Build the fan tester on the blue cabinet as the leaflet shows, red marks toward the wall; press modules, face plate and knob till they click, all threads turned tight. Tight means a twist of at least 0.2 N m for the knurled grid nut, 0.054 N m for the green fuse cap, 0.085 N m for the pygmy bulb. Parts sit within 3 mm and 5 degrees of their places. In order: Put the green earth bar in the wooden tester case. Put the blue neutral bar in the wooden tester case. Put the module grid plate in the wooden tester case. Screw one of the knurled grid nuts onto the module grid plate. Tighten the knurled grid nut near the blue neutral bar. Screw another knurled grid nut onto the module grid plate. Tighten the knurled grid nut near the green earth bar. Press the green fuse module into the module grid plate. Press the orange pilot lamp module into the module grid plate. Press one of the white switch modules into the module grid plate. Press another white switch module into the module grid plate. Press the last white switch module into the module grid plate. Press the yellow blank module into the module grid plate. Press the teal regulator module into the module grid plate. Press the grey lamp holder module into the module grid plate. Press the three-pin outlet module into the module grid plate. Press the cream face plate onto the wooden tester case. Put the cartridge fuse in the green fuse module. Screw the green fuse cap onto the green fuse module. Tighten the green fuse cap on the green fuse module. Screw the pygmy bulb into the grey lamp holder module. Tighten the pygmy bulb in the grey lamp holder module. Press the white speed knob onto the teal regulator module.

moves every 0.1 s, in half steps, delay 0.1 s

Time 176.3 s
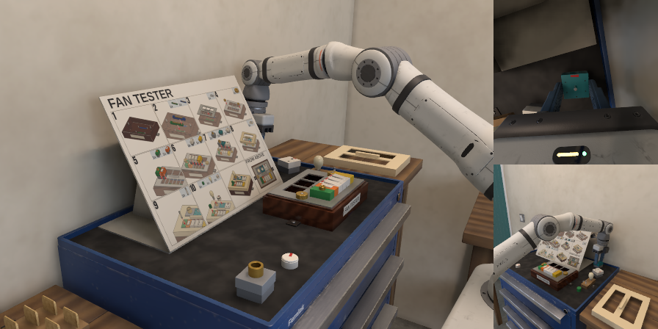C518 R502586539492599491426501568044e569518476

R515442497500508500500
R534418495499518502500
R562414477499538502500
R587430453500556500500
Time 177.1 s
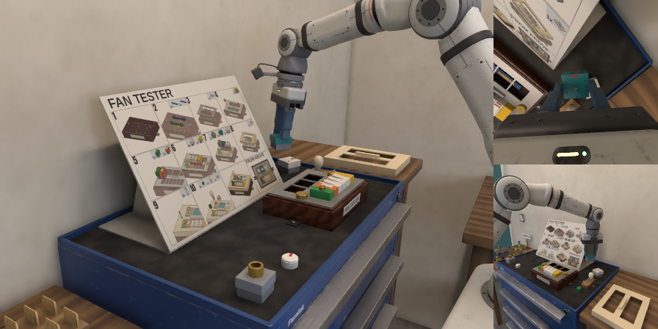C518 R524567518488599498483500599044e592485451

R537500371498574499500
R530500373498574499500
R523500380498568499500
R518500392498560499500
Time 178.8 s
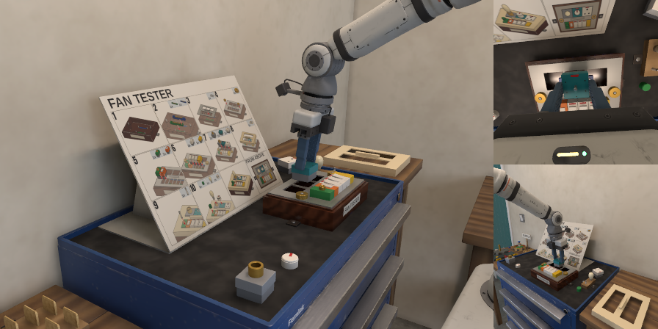C518 R533573481489599507554500584044e606474427

R500518500
R500516500
R500516500
R500516500
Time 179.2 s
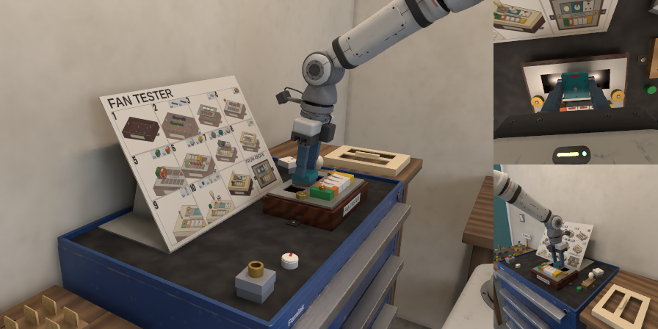C518 R533577481489599507554500584044e605474428

R500516500
R500518500
R500522500
R500522500
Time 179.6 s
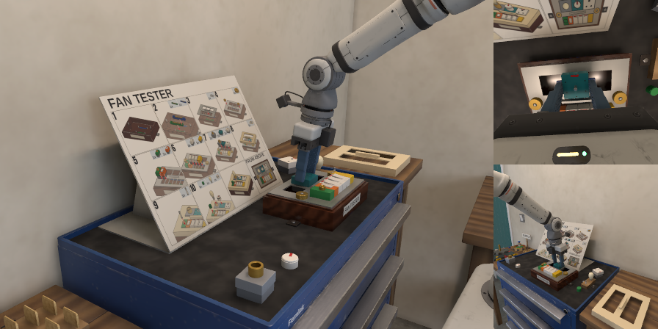C518 R533579481489599507554500584044e604474429

hold
R500512500
R500506500
R500504500
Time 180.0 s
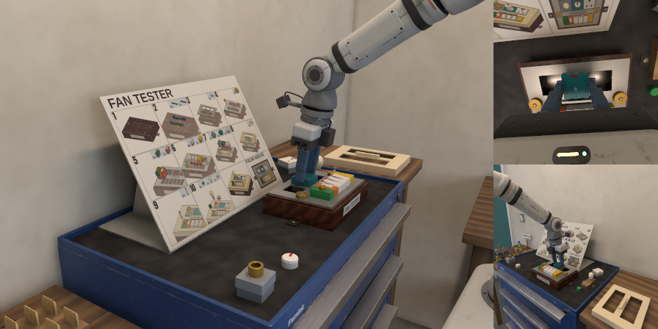C518 R533579481489599507554500584044e605475429

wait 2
R500504500498500499510
hold
R500500500
R500492500
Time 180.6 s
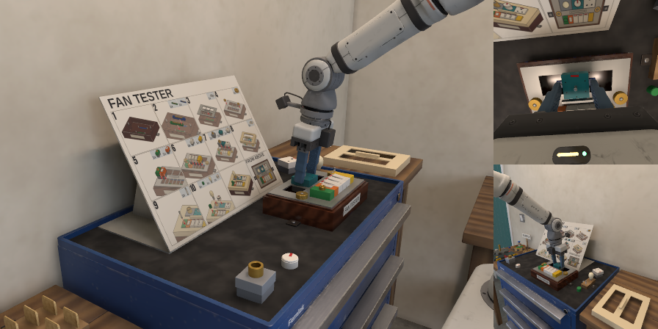C518 R533579481490599507554500584054e604475429

R500490500
R500494500
hold
hold
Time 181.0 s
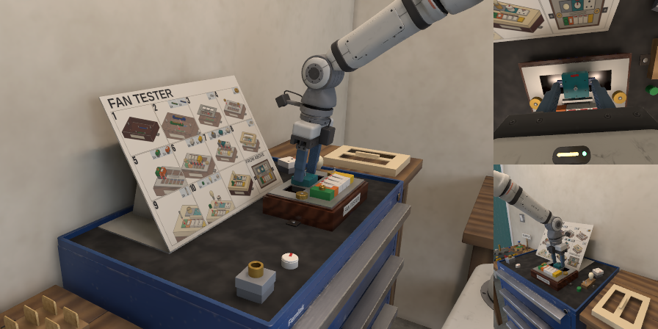C518 R533578481490599507554500584054e605474429

hold
R500490500500500500497
R500476497
R498448487
R491428471500500500506
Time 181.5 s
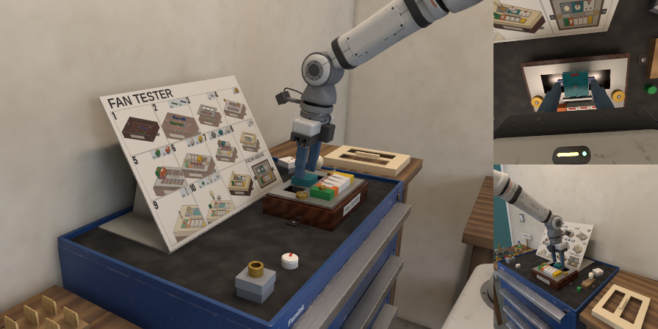C518 R533575481490599507554500584051e607474427

R481430439500500497500
R472450410498498496500
R463476389495498496500
R462492381495498496500
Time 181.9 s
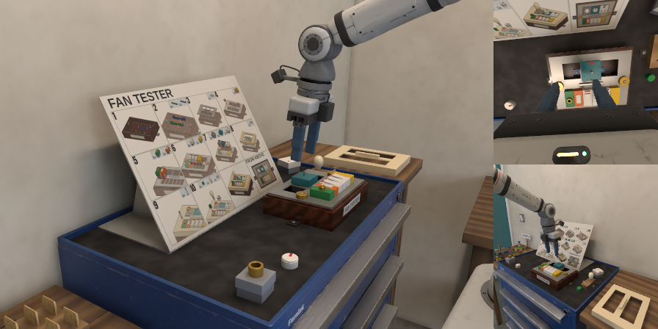C518 R528562466491599506553499585057e611472420

R463500377497498495500
R462502375497498495500
R461502377495498496500
R461502377495496496500
